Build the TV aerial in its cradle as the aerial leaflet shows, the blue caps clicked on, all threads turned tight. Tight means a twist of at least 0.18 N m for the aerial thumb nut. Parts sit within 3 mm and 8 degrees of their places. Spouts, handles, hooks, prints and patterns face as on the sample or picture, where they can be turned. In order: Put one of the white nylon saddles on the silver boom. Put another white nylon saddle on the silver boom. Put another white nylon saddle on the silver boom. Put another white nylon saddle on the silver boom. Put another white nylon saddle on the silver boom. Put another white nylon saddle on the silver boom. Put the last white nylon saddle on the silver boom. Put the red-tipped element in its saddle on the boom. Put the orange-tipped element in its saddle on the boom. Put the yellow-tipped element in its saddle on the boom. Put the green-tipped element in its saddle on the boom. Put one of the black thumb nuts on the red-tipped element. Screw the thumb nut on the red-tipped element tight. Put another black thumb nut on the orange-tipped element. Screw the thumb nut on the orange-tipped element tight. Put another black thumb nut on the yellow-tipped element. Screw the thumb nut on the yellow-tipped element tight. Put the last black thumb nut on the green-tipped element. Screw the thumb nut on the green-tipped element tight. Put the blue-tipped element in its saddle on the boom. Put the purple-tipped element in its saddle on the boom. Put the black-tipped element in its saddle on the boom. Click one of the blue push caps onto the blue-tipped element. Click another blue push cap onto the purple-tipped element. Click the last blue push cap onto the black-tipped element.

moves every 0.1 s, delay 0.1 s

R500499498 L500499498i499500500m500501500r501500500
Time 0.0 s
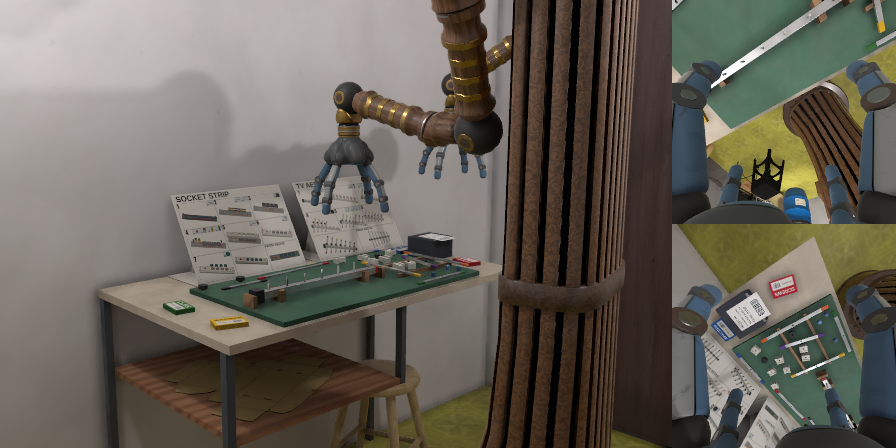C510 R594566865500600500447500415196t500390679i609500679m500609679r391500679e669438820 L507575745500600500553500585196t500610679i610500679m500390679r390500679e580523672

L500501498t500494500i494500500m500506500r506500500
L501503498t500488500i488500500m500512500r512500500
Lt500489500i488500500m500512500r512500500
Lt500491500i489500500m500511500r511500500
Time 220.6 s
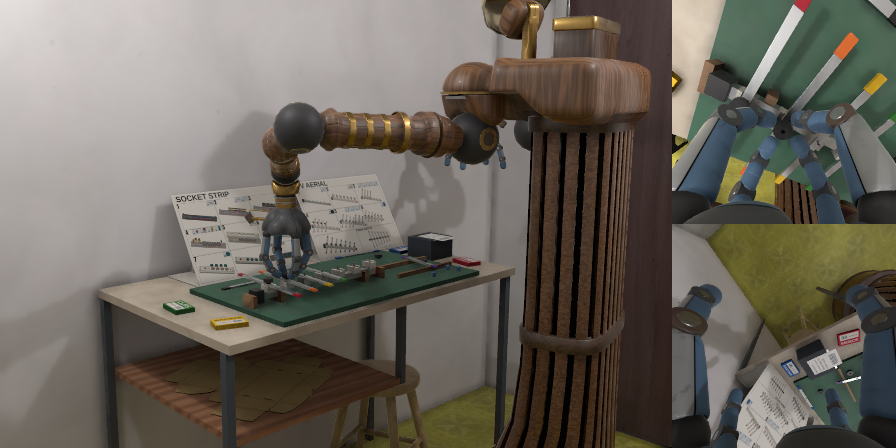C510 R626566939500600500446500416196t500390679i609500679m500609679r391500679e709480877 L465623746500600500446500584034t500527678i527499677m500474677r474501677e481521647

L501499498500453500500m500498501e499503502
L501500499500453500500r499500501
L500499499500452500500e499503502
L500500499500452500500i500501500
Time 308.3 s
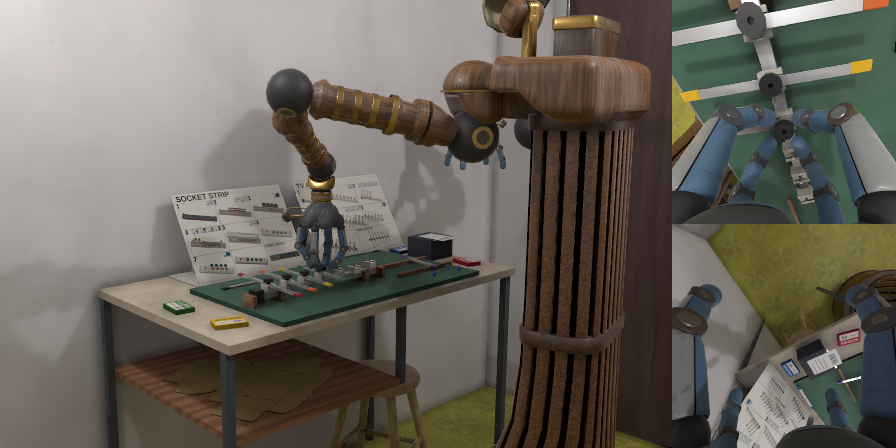C510 R626566939500600500446500416196t500390679i609500679m500609679r391500679e709479877 L488622767500600500402500520037t500528678i528500678m500472678r472500678e474502677

L500499499500455500500
L501499499500455500500e499501500
L501500498500454500500e499501500
L500500498500454500500
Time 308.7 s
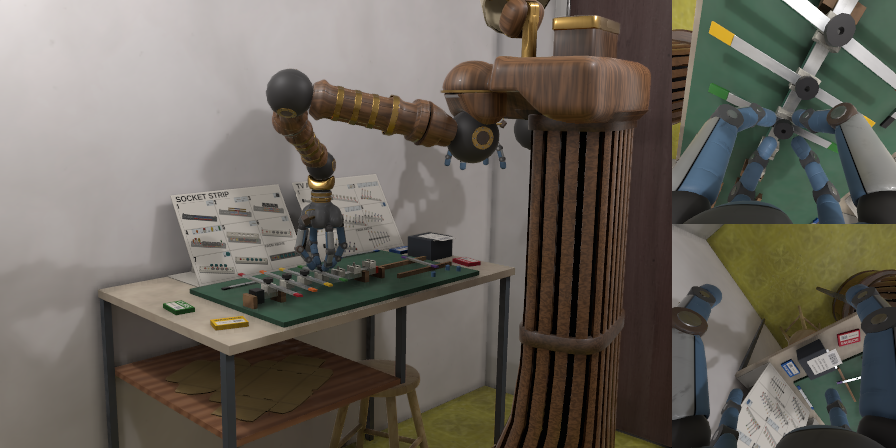C510 R626566939500600500446500416196t500390679i609500679m500609679r391500679e709479877 L488622768500600500412500452037t500528678i528500678m500472678r472500678e474502677

L500500499500455500500e500500503
L500499499500455500500
L501499499500454500500e499501500
L501500499501454500500
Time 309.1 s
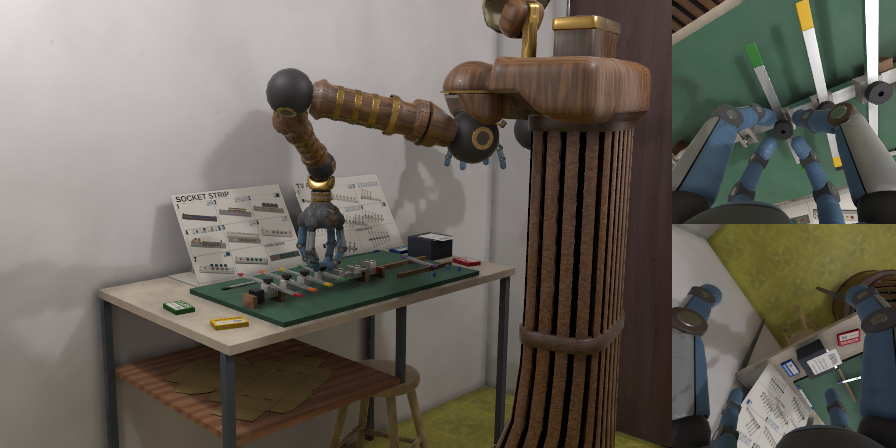C510 R626566939500600500446500416196t500390679i609500679m500609679r391500679e709480877 L488622767500600500464500407037t500528678i528500678m500472678r472500678e474502677

L500500498501454500500e500501501
L500500498500454500500
L500499499500455500500e500499504
L500499499500455500500
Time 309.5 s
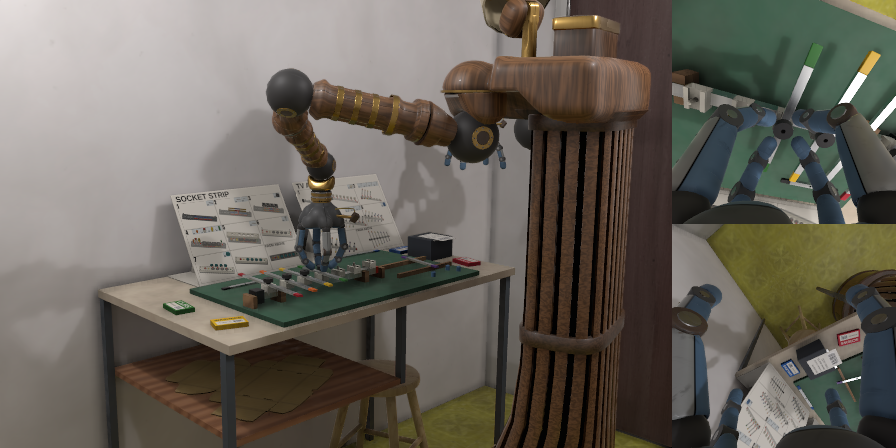C510 R626566939500600500446500416196t500390679i609500679m500609679r391500679e709479877 L488622767500600500534500406037t500528678i528500678m500472678r472500678e474502676

L500499499500454500500e499502501
L501500499501454500500
L501500498501455500500e500501501
L500500498500455500500
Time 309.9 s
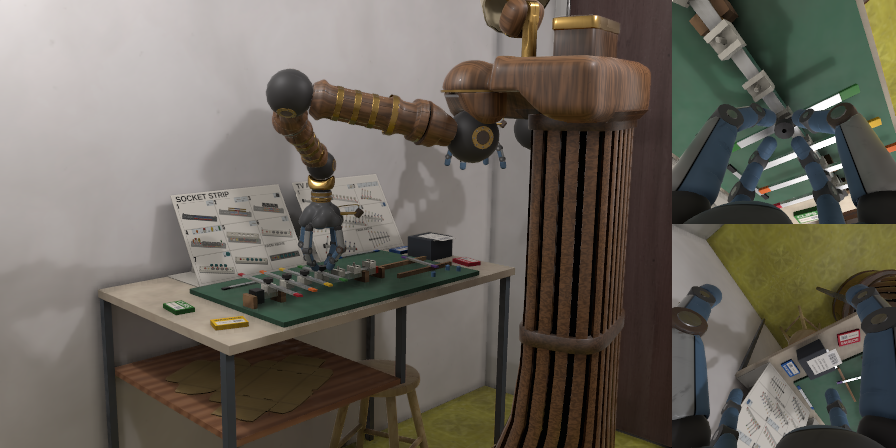C510 R626566940500600500446500416196t500390679i609500679m500609679r391500679e709479877 L488622768500600500587500450037t500528678i528500678m500472678r472500678e474503676

L500499499500454500500e499501501
L501499499500454500500e499501500
L500500498500454500500e500500502
L500501499501454500500t500498501i498500501m500501501r502500501
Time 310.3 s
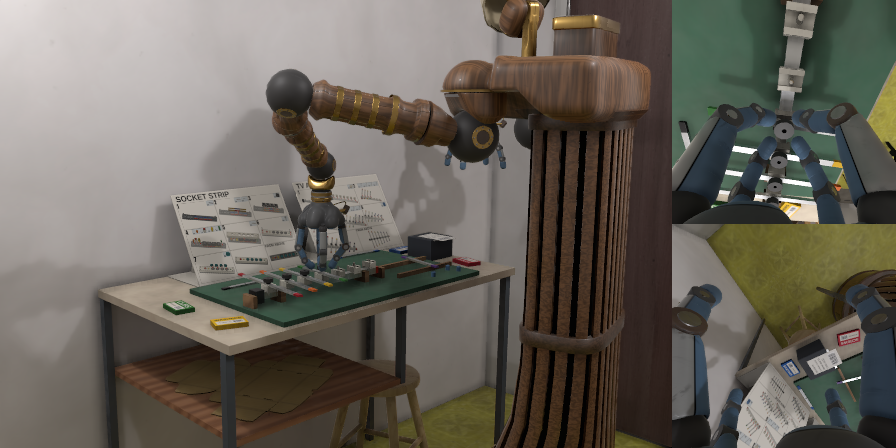C510 R626566939500600500446500416196t500390679i609500679m500609679r391500679e709479877 L488622767500600500598500518037t500528678i528500678m500472678r472500678e474502677

L500501499501455500500t500492501i493500501m500507501r507500501e499503500
L501501498500456500500t500488500i488500500m500511500r512500500
L501500498500482500500t500491499i491500499r509500499
L500500499500520500500t500496497i494500496m500505496r506500496e500499503
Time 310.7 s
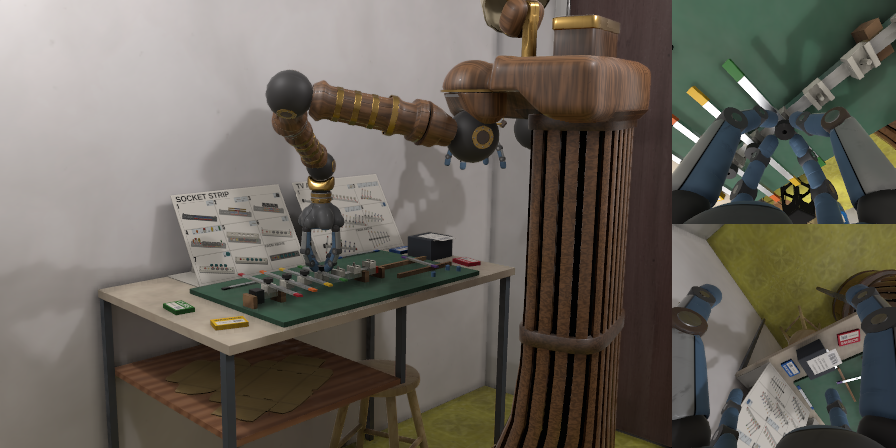C510 R626566939500600500446500416196t500390679i609500679m500609679r391500679e709479877 L488623767500600500570500571029t500523680i524500680m500475679r475500680e474503676

L500501498500542500500t500492494i487500491m501512492r512500492
L500500498500547500500t500487491i480501487m501518488r519500488e500499503
L500499499500547500500i481501489m501517490r518500489
L500498499500547500500r517500490e499500501
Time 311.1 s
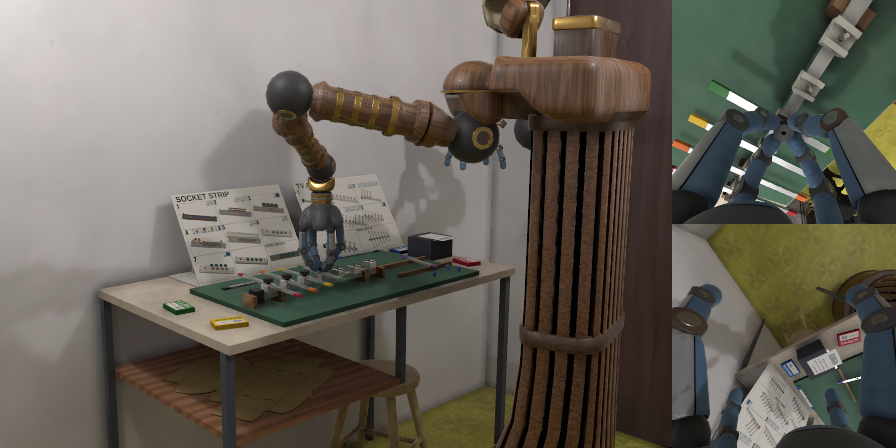C510 R626566939500600500446500416196t500390679i609500679m500609679r391500679e709480877 L488623767500600500592500539021t500520678i520500678m500480678r480500678e474503677

L500498499501546500500
L500499499501546500500e500500501
L501499499500547500500
L501498499500547501500e500498504
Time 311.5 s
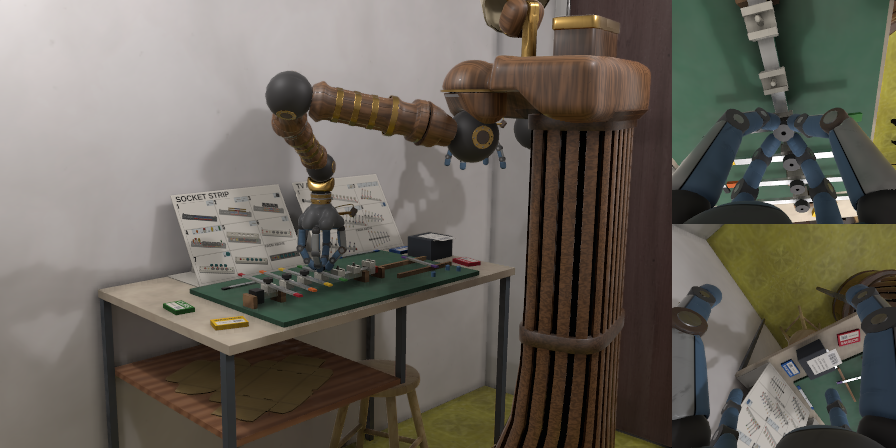C510 R626566939500600500446500416196t500390679i609500679m500609679r391500679e709479877 L488623767500600500597500477021t500520678i520500678m500480677r480500678e474503676

L500498499500546500500
L500498499500546500500e500499502
L501499499500547500500
L501498499500547500500e500499503
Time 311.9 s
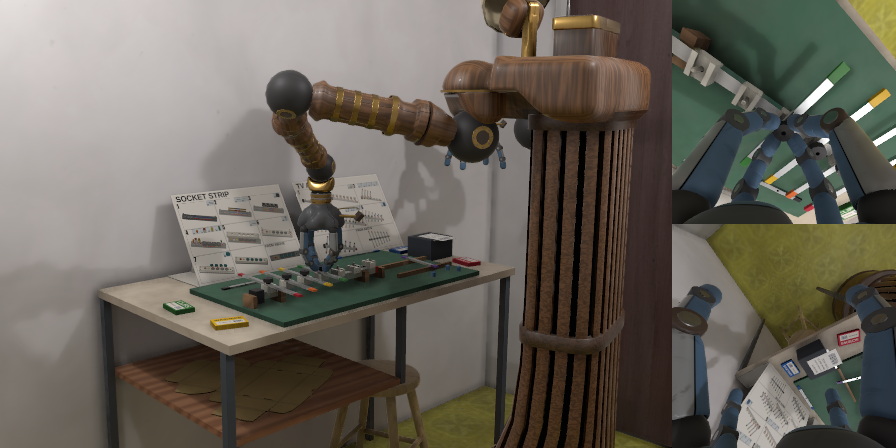C510 R626566939500600500446500416196t500390679i609500679m500609679r391500679e709479877 L488623767500600500551500414021t500520678i520500678m500480677r480500678e474502677

L500498499500546500500
L500498498500546501500e500499502
L500499498500547500500
L500499499500547500500e499499501
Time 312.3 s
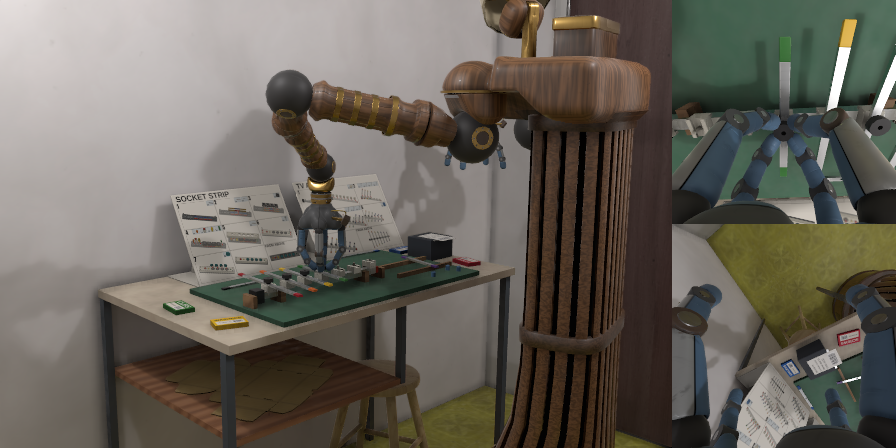C510 R626566939500600500446500416196t500390679i609500679m500609679r391500679e709480877 L488623767500600500482500402021t500520678i520500678m500480677r480500678e474502677

L500499499500546500500
L501498498500546501500e500499502
L501499498500546500500e500499502
L500498499500547500500
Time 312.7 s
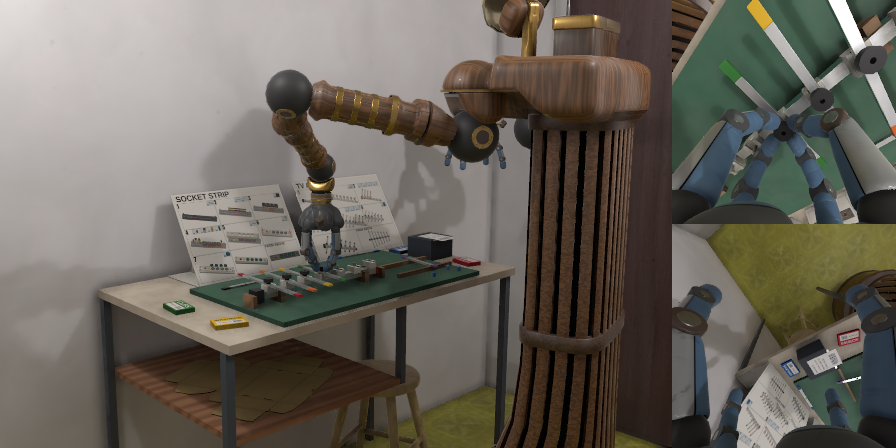C510 R626566939500600500446500416196t500390679i609500679m500609679r391500679e709479877 L488623767500600500422500437021t500520678i520500678m500480677r480500678e474502677

L500498499500547500500e500499502
L500499498501546500500
L500499498501546500500e500500500
L500498498500547500500
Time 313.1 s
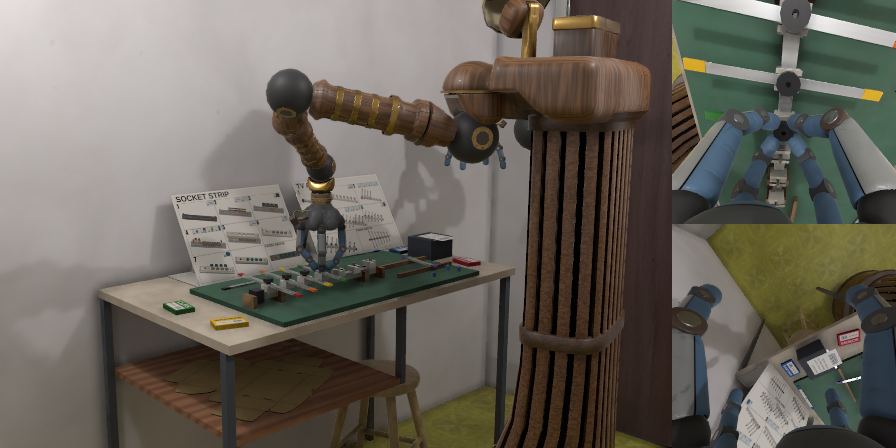C510 R626566939500600500446500416196t500390679i609500679m500609679r391500679e709480877 L488623768500600500400500504021t500520678i520500678m500480677r480500678e474502677

L501498498500547501500e500499503
L501499499500546500500
L500499499500546500500e500499503
L500498498500547500500t500490495i484502491m501514493r514501492
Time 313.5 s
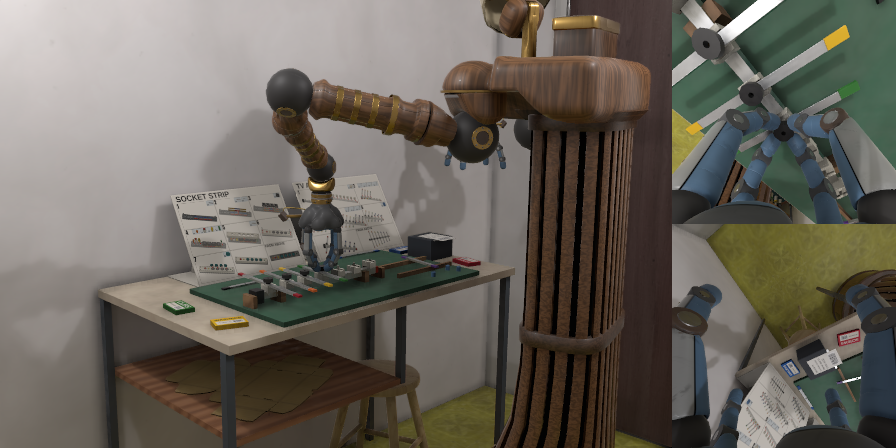C510 R626566939500600500446500416196t500390679i609500679m500609679r391500679e709480877 L488623767500600500427500568021t500520678i520500678m500480677r480500678e474502677

L500498498500547500500t500496498i493501497m500506497r506500497e500499502
L501498498501546500500t500501500i501500500m500499500r499500500
L500498499501535500500m500499500
L500498499500517500500t500501500i501500500m500499500r499500500
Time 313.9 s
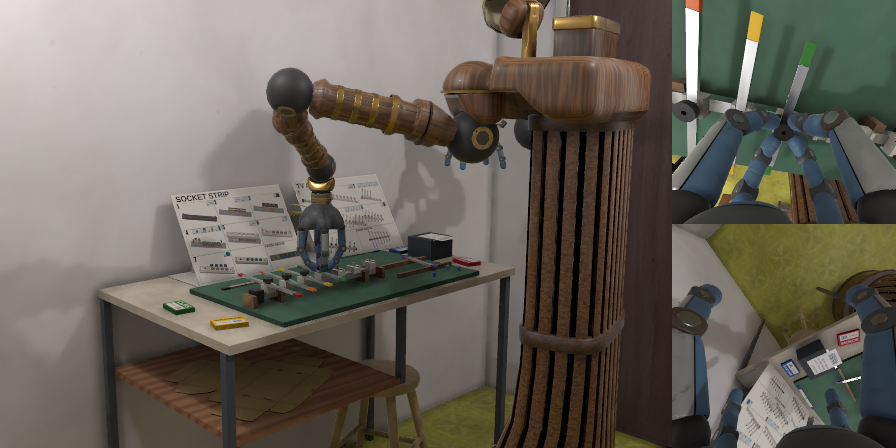C510 R626566939500600500446500416196t500390679i609500679m500609679r391500679e709480877 L488623767500600500481500598022t500521678i521500678m499479678r479500678e474502677

Lt500502499i502500499m500498499r499500499
Lt500504499i505500499m501496499r496499499
Lt500505500i505500500m501494500r494499500
L501500498500492500500t500504501i505500501r495500501e500497504
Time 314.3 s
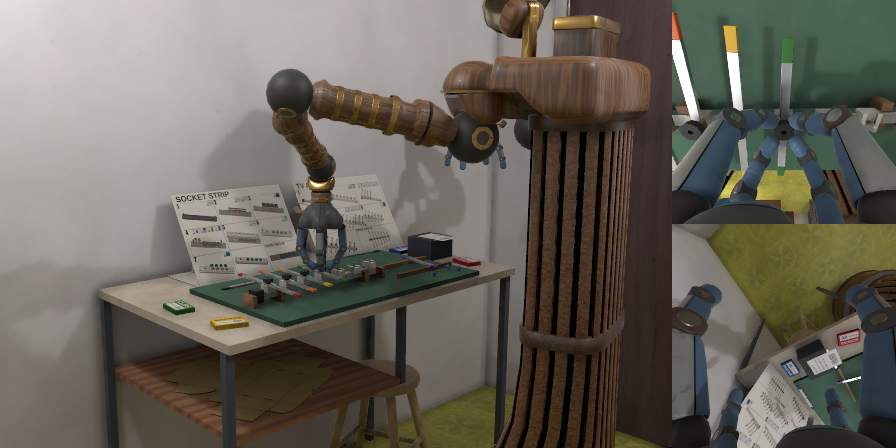C510 R626566939500600500446500416196t500390679i609500679m500609679r391500679e709480877 L488623767500600500505500600028t500524678i524500678m499476677r477500678e474502677

L501499498500474500500t500503501m500497501
L501498499500459500500m500499501e499500500
L500499498500453500500
L500499498500453500500e500500501
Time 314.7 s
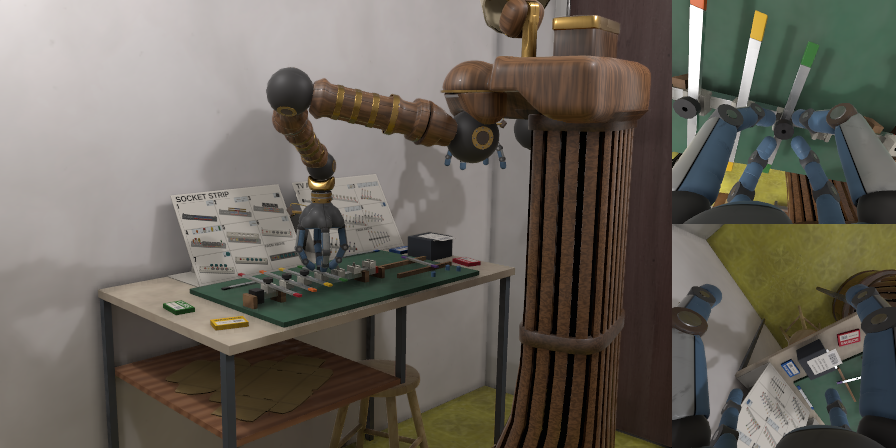C510 R626566939500600500446500416196t500390679i609500679m500609679r391500679e709479877 L488623767500600500478500598037t500528679i528500679m500472678r472500678e474501677

L500499499501453500500
L501499499500453500500e500499503
L501500499500453500500
L500500499500453500500e499501502
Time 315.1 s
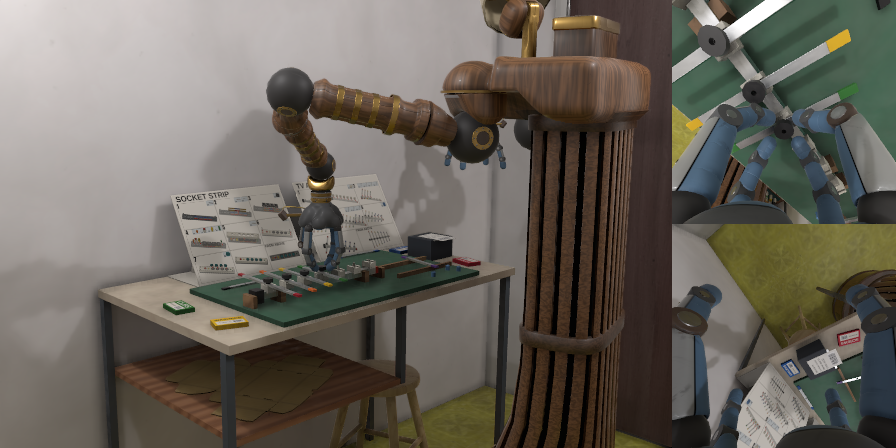C510 R626566939500600500446500416196t500390679i609500679m500609679r391500679e709480877 L488622767500600500414500551038t500529679i528500679m500471679r472500679e474501677

L501500498500453500500
L500499498500454500500e500500502
L500499499500454500500
L500499499500453500500e499502501
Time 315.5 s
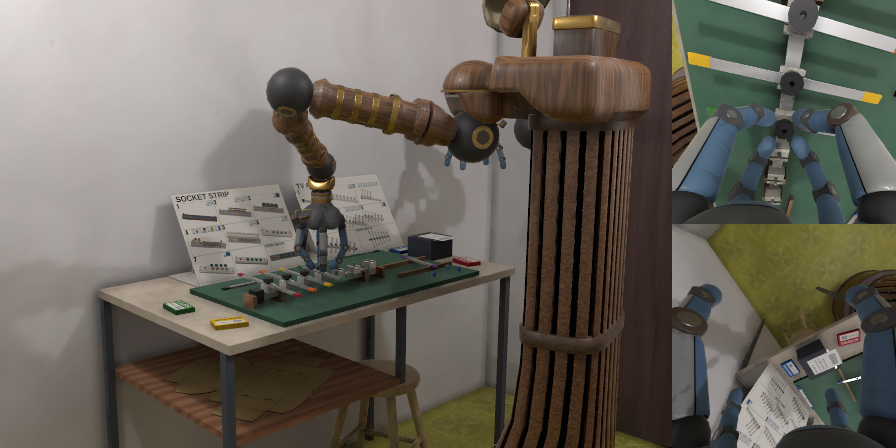C510 R626566939500600500446500416196t500390679i609500679m500609679r391500679e709479877 L488623767500600500402500482038t500529679i528500679m500471679r472500679e474501677

L501500499500453500500e499500502
L501500499500453500500
L500500499500453500500e500500503
L500499498500453500500
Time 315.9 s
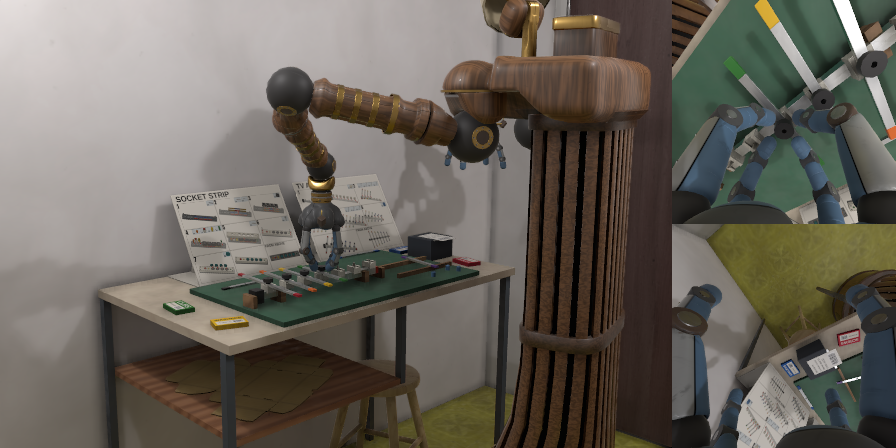C510 R626566939500600500446500416196t500390679i609500679m500609679r391500679e709479877 L488622767500600500438500421038t500529679i528500679m500471679r472500679e474501677

L500499498500453500500e499501500
L501500498501453500500
L501500499501453500500e500501502
L500500499500453500500
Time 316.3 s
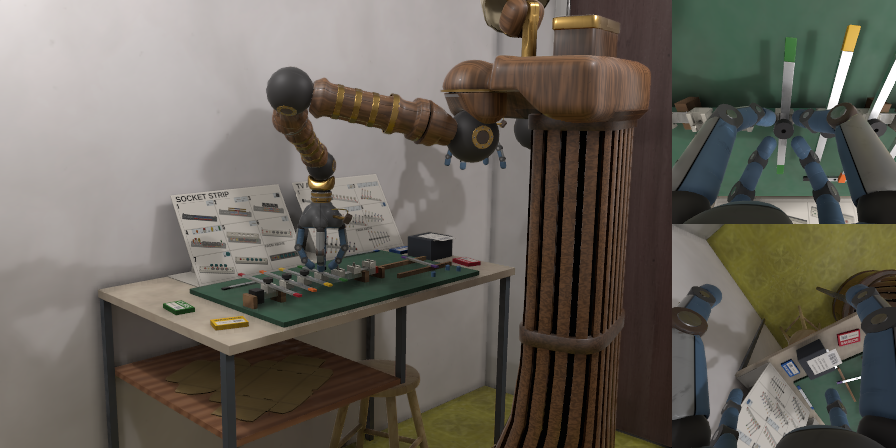C510 R626566939500600500446500416196t500390679i609500679m500609679r391500679e709479877 L488622767500600500497500400038t500529679i528500679m500471679r472500679e474501677

L500499499500454500500e500499504
L500499499500454500500
L500499498500453500500e499502500
L501500498501453500500e500500501
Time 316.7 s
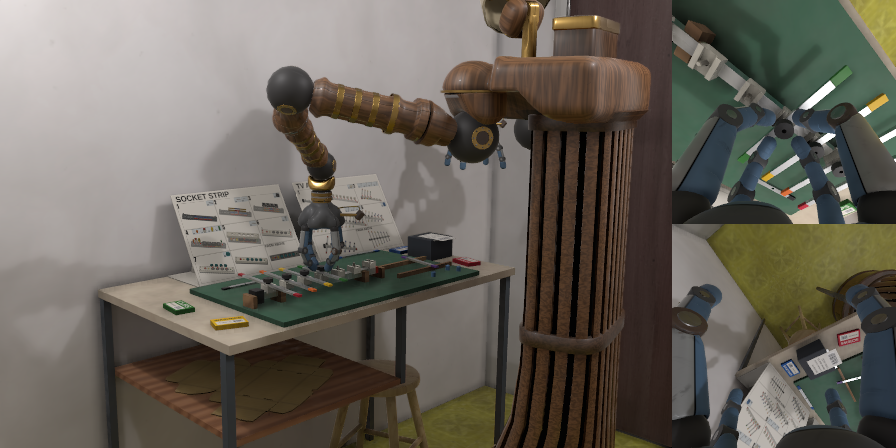C510 R626566939500600500446500416196t500390679i609500679m500609679r391500679e709479877 L488622767500600500570500429038t500529679i528500679m500471679r472500679e474501678

L501500499501453500500
L500499499500453500500e499502501
L500499498500453500500e499501500
L500500499501453500500e500500502
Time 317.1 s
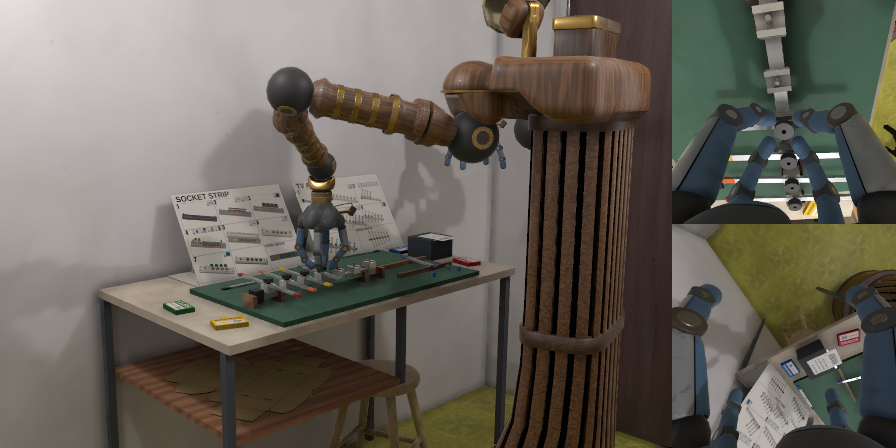C510 R626566939500600500446500416196t500390679i609500679m500609679r391500679e709479877 L488622767500600500600500494038t500529679i528500679m500471679r472500679e474501677

L501501499501453500500
L501501498500453500500t500495500i496500500m500505500r504500500e499502501
L500501498500453500500t500490500i490500500m500510500r510500500
L500500499500463500500t500488500i488500500m500512500r512500500e499502501
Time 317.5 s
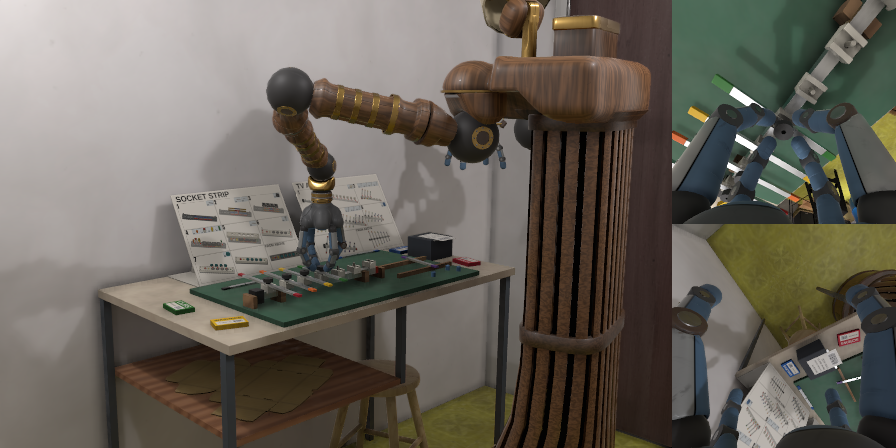C510 R626566939500600500446500416196t500390679i609500679m500609679r391500679e709479877 L488623767500600500579500561036t500528679i528500679m500472679r473500679e474501677

L500500499500498500500t500499499i498500499m500502499r502500499
L500500499500531500500t500496497i493500496m500507496r506500496e500498503
L500500498501545500500t500490494i486501491m500515491r514500491
L500499499500548500500t500487493i481501489m501519489r519499489e499501500
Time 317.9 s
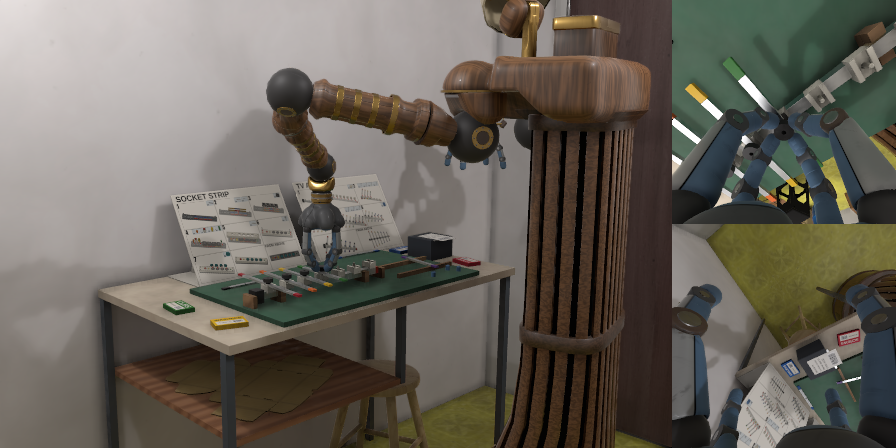C510 R626566939500600500446500416196t500390679i609500679m500609679r391500679e709480877 L488623767500600500567500574024t500522679i522499679m500478679r479500679e474501678

L501499499500547500500e499501502
L501499499500547500500i483501490e500498503
L500498498500547500500
L500498498500547500500e500500502
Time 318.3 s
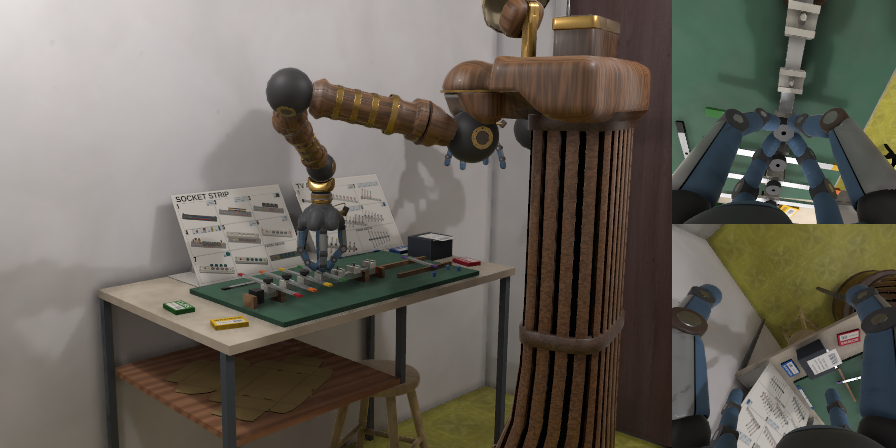C510 R626566939500600500446500416196t500390679i609500679m500609679r391500679e709480877 L488623767500600500600500502020t500520678i520499678m500480678r480500678e474501678

L500499499500547500500
L500499499500547500500e499501502
L501499499500547500500
L501499499500547500500e500499503
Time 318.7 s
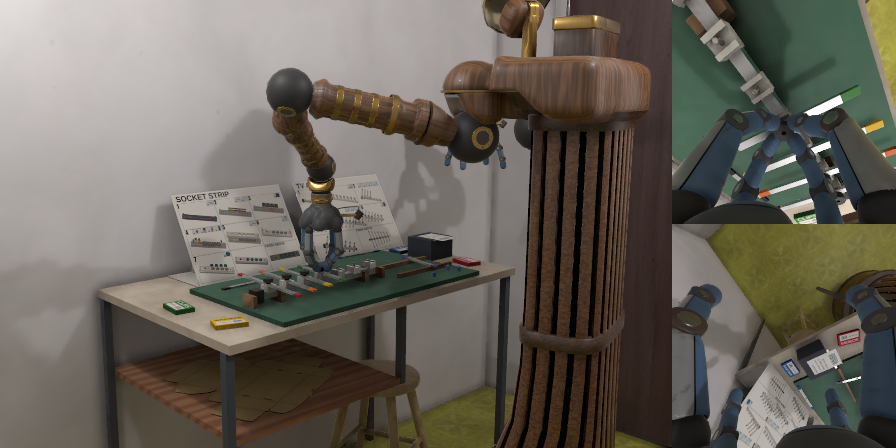C510 R626566939500600500446500416196t500390679i609500679m500609679r391500679e709479877 L488623767500600500576500435020t500520678i520500678m500480678r480500678e474501677

L500499499500547500500
L500498498500547500500e500500501
L500498498500547500500
L501499499500547500500e499501502
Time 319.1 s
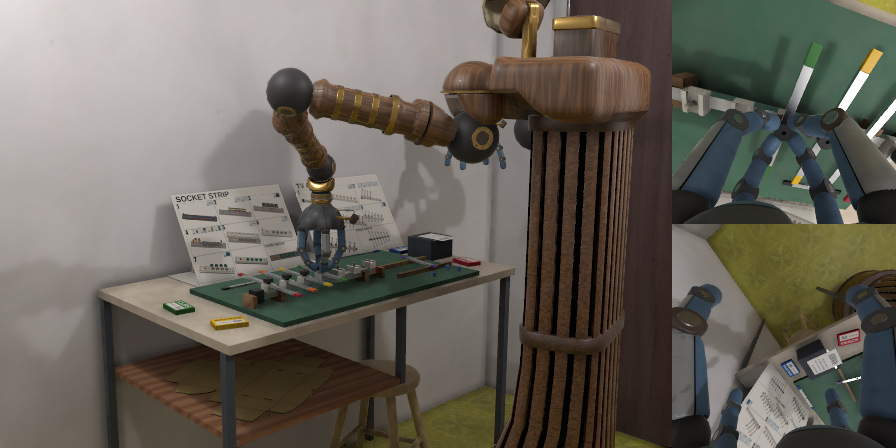C510 R626566939500600500446500416196t500390679i609500679m500609679r391500679e709480877 L488623767500600500514500401020t500520678i520500678m500480678r480500678e474501678

L501499499500547500500e499499501
L500498499500547500500e500498503
L500499499500547500500
L501499498501547500500e500501500
